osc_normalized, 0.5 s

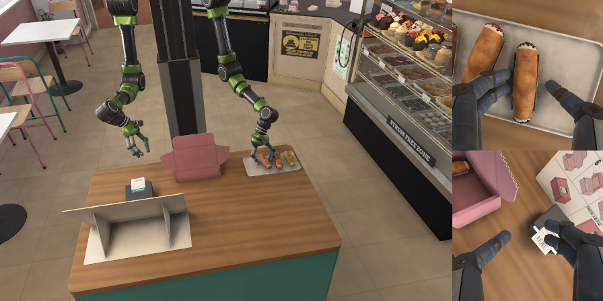R 555 -211 193, 53 37 -76, 81 -49 33, 45, tips 0 -31 145, 12 31 147, -12 30 146. L 542 363 28, 32 14 -94, 16 -98 -9, 48, tips 0 33 145, 12 -32 146, -12 -32 147. Base. Camera 1808 10 1123, -78 10 -62, 16 99 -4

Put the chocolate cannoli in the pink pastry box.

[0.000, 0.000, 0.000, 0.000, 0.000, 0.000, 0.29, 0.000, 0.000, 0.000, 0.000, 0.000, 0.000, 0.000, 0.000, 0.000, -0.001, -0.005, 0.002, 0.000, 0.000, 0.000, 0.33, 0.000, -0.026, 0.000, 0.000, 0.026, 0.000, 0.000, 0.032, -0.006, 0.000, 0.000, 0.000]
